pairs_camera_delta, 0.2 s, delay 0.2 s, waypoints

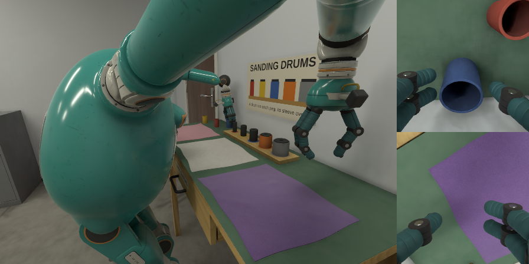R 265 38 394, 3 96 28, -100 1 10, 44, tips 0 -31 145, 12 30 147, -12 30 147. L 188 -69 1125, 18 94 30, -21 -26 94, 56, tips 0 37 145, 12 -36 146, -12 -36 147. Base. Camera 1160, -5 -96 -28

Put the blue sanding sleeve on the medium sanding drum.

R: position x=+0 y=+0 z=+1 grip=-1 thumb thumb_x=+0 thumb_y=+0 thumb_z=+0 index index_x=+0 index_y=+0 index_z=+0 middle middle_x=+0 middle_y=+0 middle_z=+0 | L: position x=+0 y=+0 z=+0 grip=-23 thumb thumb_x=+0 thumb_y=-11 thumb_z=+0 index index_x=+0 index_y=+9 index_z=+0 middle middle_x=+0 middle_y=+9 middle_z=+0 | base forward=+0 left=+0 turn_left=+0.0
